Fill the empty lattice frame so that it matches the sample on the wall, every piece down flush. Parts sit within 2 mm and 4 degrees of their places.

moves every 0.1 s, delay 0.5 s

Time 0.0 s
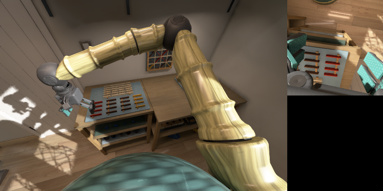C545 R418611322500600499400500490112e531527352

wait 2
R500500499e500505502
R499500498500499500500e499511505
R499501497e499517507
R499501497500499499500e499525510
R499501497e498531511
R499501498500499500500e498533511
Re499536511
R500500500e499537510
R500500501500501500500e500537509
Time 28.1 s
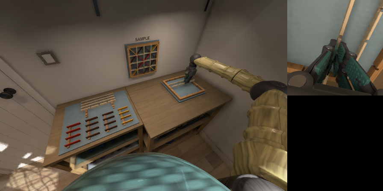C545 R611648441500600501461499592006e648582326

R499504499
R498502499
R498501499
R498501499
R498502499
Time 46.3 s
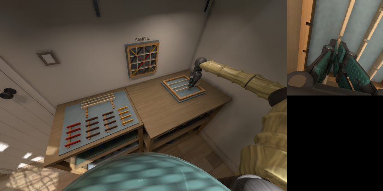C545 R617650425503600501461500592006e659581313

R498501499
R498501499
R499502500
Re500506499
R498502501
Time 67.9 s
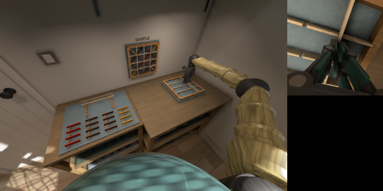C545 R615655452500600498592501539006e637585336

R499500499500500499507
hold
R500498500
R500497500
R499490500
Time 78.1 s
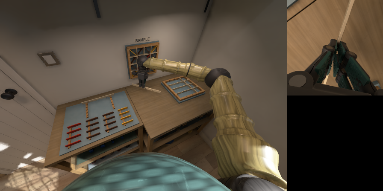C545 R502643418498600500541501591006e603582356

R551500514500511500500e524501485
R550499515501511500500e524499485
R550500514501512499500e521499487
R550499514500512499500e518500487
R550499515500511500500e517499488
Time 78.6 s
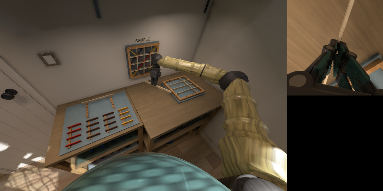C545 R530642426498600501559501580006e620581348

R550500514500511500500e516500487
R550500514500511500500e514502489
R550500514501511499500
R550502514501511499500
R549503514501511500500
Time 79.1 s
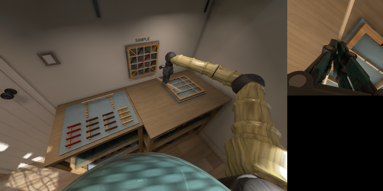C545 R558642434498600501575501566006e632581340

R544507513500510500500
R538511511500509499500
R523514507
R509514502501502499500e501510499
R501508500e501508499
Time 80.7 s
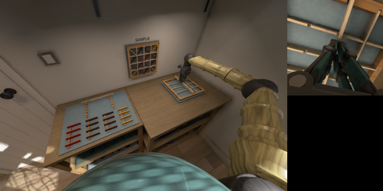C545 R599649445499600503592500539006e642583332

R498505499
R499506499
R500504499
R500503499
R499504498
R500504498
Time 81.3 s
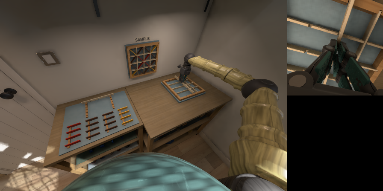C545 R599649445499600503592500539006e642583332

R500503499
R501504500
R501505500
R501506500
R500508500
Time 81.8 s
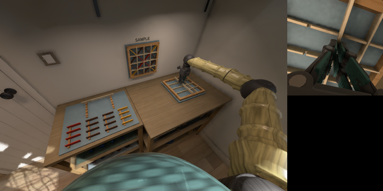C545 R599652445500600501592500539006e641584332

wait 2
R500502500
R500496500
R500491500
R500487500
R499493500501500500500
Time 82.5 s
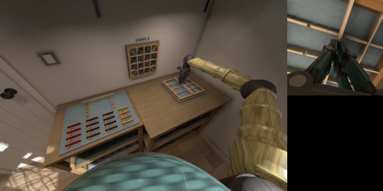C545 R599652445499600502592500539006e642584333

R500501501502500500500
hold
hold
hold
hold
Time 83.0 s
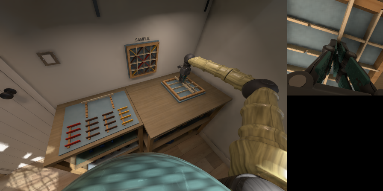C545 R599649445499600503592500539006e642583332

hold
R498502499
R498503499
R498503499
R499503499
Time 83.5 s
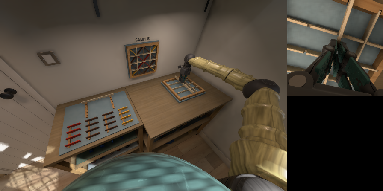C545 R599649445499600504592499539006e643583331

R500504499
R500504498
R500504498
R500503499
R501504500
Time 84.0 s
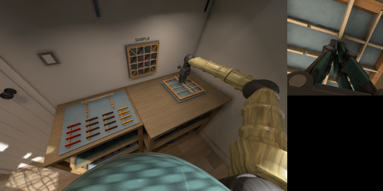C545 R599650445499600504592499539006e643583331

R501505500
R501506500
R500507500
hold
hold
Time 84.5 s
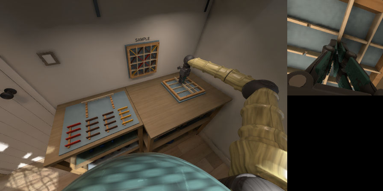C545 R599652445499600503592499539006e642584332

R500501500
R500496500
R500490500
R500487499
R499493500501500500500
R499501502502500500500
R500503502
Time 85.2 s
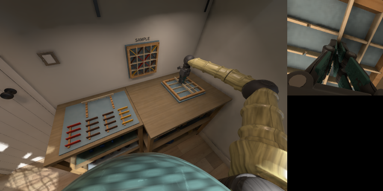C545 R599652445499600504592499539006e643584331

hold
hold
hold
hold
hold
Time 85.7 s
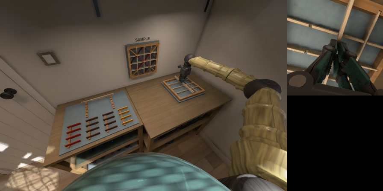C545 R599649445499600506592499539006e643582331

hold
R500499499
hold
R500499500
hold
hold
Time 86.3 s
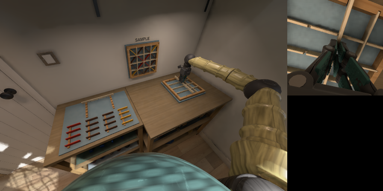C545 R599649445499600506592499539006e643583331

R499502499
R499504499
R499504499
R500504499
R500504499
R500503498
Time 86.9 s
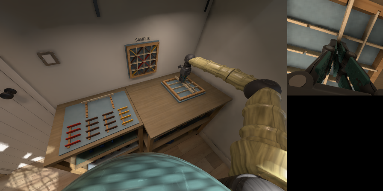C545 R599649445499600506592499539006e643582330

R500503498
R500502499
R500503500
R501502500e501505499
R500502500
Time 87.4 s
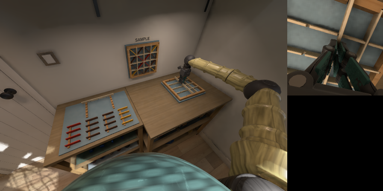C545 R599652445499600506592499539006e643583330

R500502500
hold
hold
R499501500499500500500
R499504500498500499500
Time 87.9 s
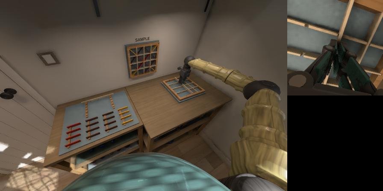C545 R599653445499600506592499539006e644584330

R499504500
R499503500500500500500
R499503499
R499504500
R499505500
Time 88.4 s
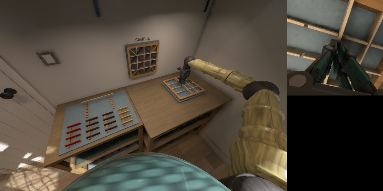C545 R600654445499600505592499539006e643585331

R500504499
R500502499
hold
hold
R500502500500500500510
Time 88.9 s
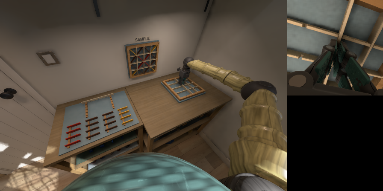C545 R599656445499600504592499539006e642586331

R500502500500500500507
hold
R499499499
R499494499
R499486499
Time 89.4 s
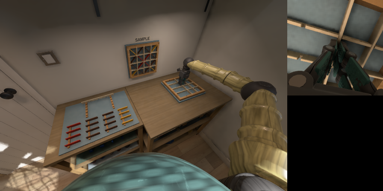C545 R599657445499600504592499539006e642586331

R495479499500499500500
R487476497500497500500
R474478494500495500500
R460484490499492500500
R450490488499489500504e490498508
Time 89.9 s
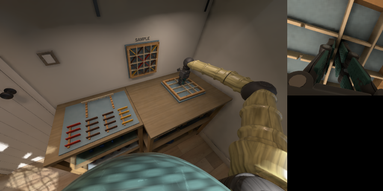C545 R599656445499600504592499539013e642586331

R447495487500488500500e489502509
R447498486500489500500e487502511
R447498486499489500500
R447499486499488500500
R446499487500488500500
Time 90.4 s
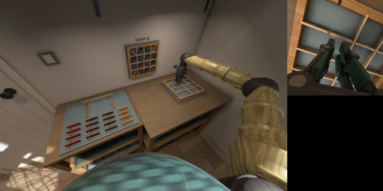C545 R586646442498600504588500548014e641581332

R447499487500489500500e479502515
R447500487499489500500
R446500487499488500500
R447499487500488500500
R447499486500488500500e475502514
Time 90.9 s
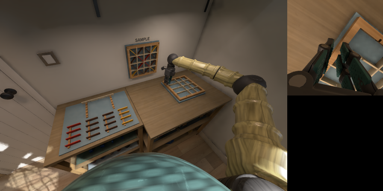C545 R557646435498600503575499566017e634582339

R447500486500489500500
R447500487499489500500
R447499487499489500500
R447500486500488500500
R447500486500488501500
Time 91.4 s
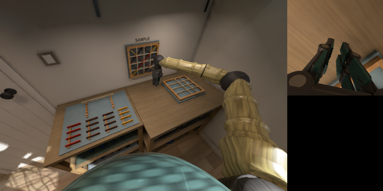C545 R528645428498600502559499581017e621581347

R447500487500489501500
R447500487500489500500
R447500486500488500500
R447499486500488500500
R448499487500489500500
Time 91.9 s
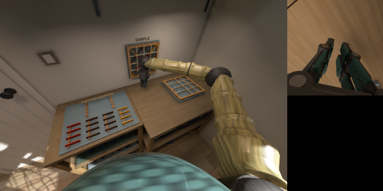C545 R499645421498600501540500592017e604580356

R448499487500489500500
R447500487500488500500
R447500486500488500500
R447500486500489500500
R447499486500489500500
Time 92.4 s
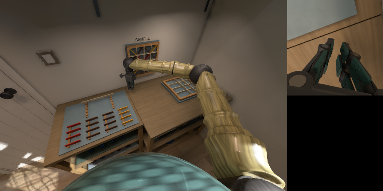C545 R471645414498600500519500598017e582579362

R448499487501488500500
R448500487501488500500
R448500486500489500500
R447501486500489500500
R447502487501489500500
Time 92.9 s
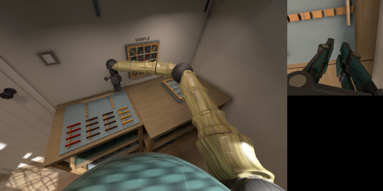C545 R442645407499600499497501600017e557578365

R448503486501488500500
R451507487500489500500
R456513489500490501500
R468517492501493501500e470525487
R485518496e486524493
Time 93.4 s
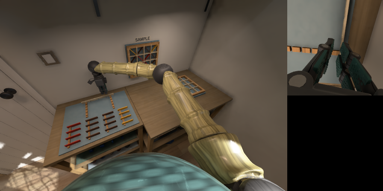C545 R413645400500600499475501597017e529579363

R497514499e497512498
Re501504501
R501501500500500500500
hold
hold
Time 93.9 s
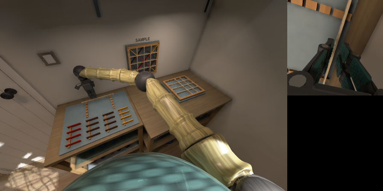C545 R390653394500600499459501591017e504586355

R500500500
R500501500
R499505500
R499509500
R500510499
R500509499
R500506500
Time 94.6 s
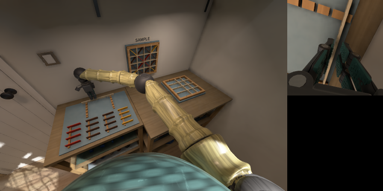C545 R390654394500600499459501591017e503588354

R500503500
hold
R500500500500500500483
hold
hold
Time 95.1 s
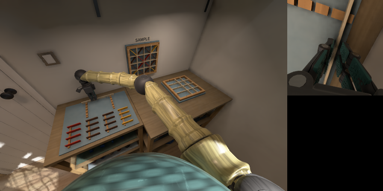C545 R390659394500600499459501591017e502591354

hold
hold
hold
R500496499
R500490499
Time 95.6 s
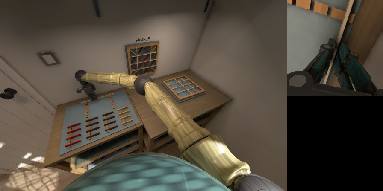C545 R390660395500600499459501591006e502591354

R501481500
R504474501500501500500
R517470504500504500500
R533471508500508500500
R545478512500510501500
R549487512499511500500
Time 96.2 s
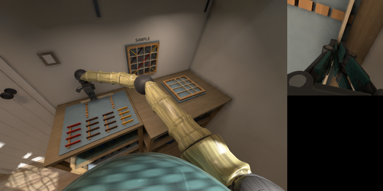C545 R390657394500600499459501591007e502590354

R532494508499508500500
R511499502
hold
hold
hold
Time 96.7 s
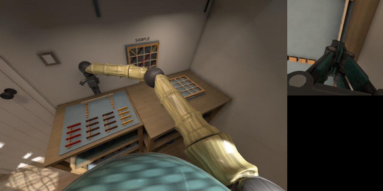C545 R405643398499600500470500596000e516582360

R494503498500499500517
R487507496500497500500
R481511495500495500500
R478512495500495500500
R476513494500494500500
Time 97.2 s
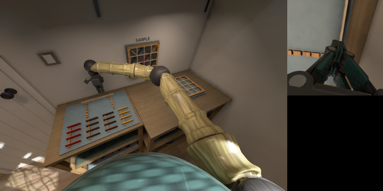C545 R411642399499600499475500597000e525581362

R477513494500494500500
R477513494500495500500
R478512495500495500500
R483510496501496500500
R488506497501497500500
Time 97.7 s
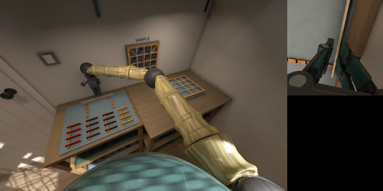C545 R403647397499600499469501595017e517583360

R494503498
hold
R500500500500500500500
hold
R500500499
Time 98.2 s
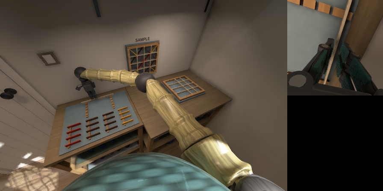C545 R391654394500600499460501592017e504587355

R500505499
R501510500
R500511500
R500510500
R500506499
R500503500
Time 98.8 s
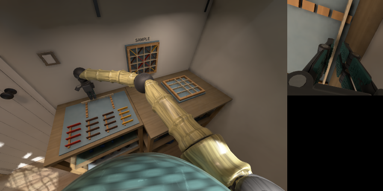C545 R390654394500600499459501591017e502587354

hold
hold
R500499499500500500483
hold
hold
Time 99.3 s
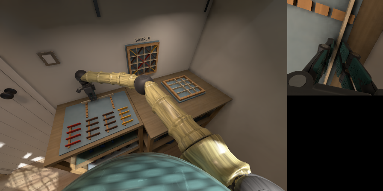C545 R390659394500600499459501591017e502590354

hold
R500500500
hold
hold
R500496500
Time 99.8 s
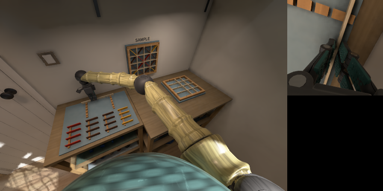C545 R390660394500600499459501591006e502590354

R500491500
R501481500
R504473500500501500500
R517470504500504500500
R533471508499508500500
R545478511499510500500
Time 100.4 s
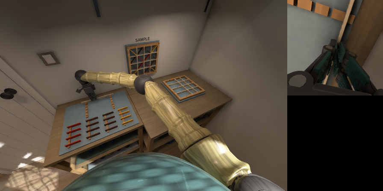C545 R390658394500600499459501591006e502590354

R551486513499512500500e551495517
R553493513498513500500e552500514
R554498513498513500500e553500512
R555500513499513500500e553500509
R555500513499513500500e551500507
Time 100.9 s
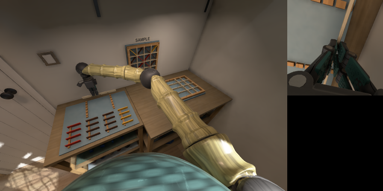C545 R400644396499600499467501594006e511582358

R554500512499512499500e550501504
R554501513499512499500
R554501513499513500500
R554500513499513500500
R554500512499513500500
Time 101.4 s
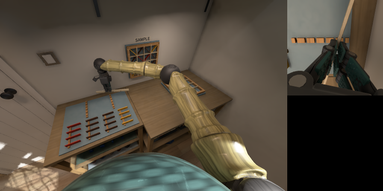C545 R428641403498600498490501599006e540580364

R553500512499513500500e546502495
R553500513499512500500e544503493
R553500513499512500500e542502491
R553500513500513500500e541500490
R553500512500513500500e540499489
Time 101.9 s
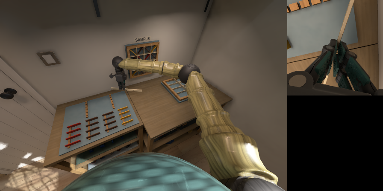C545 R458641410498600498514503599006e567580365

R553499512499512500500e539500487
R553499512499512500500e537499487
R553500513500513500500e536499486
R553500513500513500500e534500485
R553500513500512500500e533500484
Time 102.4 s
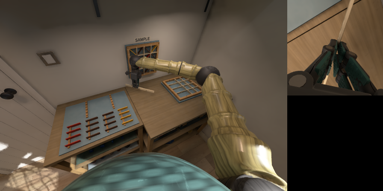C545 R487642416496600498537503593006e592581360

R553499513500512500500e531499484
R553499512499513500500e529500484
R553500512499513500500e527500484
R553500513500512499500e526500484
R553499513500512499500e524500483
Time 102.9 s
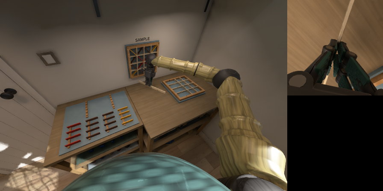C545 R517642423495600498558505581006e612581352

R553500512500513500500e523500484
R552500512500513500500e521500484
R552501512500512500500e519501485
R552503512500512500500e517502486
R548508511500512500500e515503487
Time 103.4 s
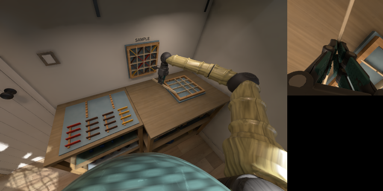C545 R546641430494600498575505565006e628581343

R541511510501510500500e511504491
R525514506501506499500e506505495
R511514502e503505497
R501508500
R499502500500500500500
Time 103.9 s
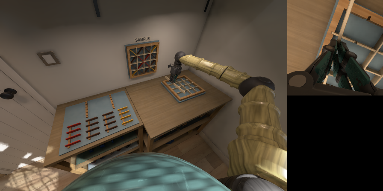C545 R575643436493600499589507546006e639581334

hold
hold
hold
R499499499
R498499499
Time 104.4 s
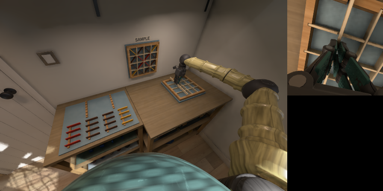C545 R584649439494600500592506539006e642583332

hold
hold
hold
R498502500
R498504500
R498505500
